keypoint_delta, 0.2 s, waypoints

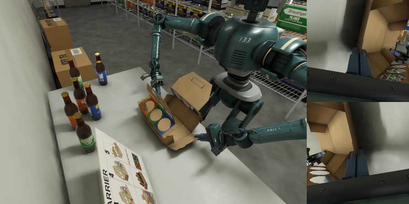R 41 657 808, 14 61 -78, -32 77 55, 1. L 217 656 509, -62 61 49, -33 -77 55, 1. Base. Camera 1507, 1 65 76, 100 -1 0

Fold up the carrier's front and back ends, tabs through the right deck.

R503499495498511509500503505 L498498506502512490500504494 B500500500
